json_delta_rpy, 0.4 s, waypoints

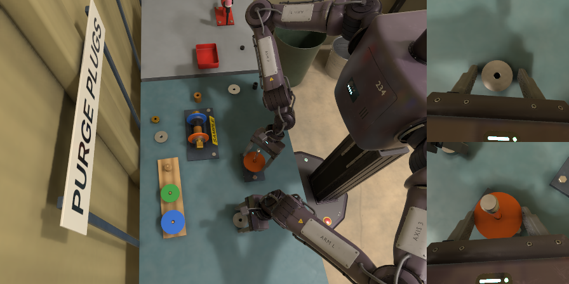R 380 4 859, 44 32 -84, 60 -80 0, 79. L 474 199 816, 48 -3 -88, -7 -100 0, 70. Base. Camera 615 379 1819, -9 -44 -89, -99 16 1

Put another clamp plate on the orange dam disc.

{"right": {"position": {"x": 0.9, "y": -0.5, "z": 0.6}, "rotation": {"roll": 0.0, "pitch": 0.1, "yaw": -0.1}, "grip": 0.86}, "left": {"position": {"x": 0.1, "y": 0.2, "z": 0.3}, "grip": 0.39}, "base": {"forward": -0.1, "left": 0.1, "turn_left": 0.0}}
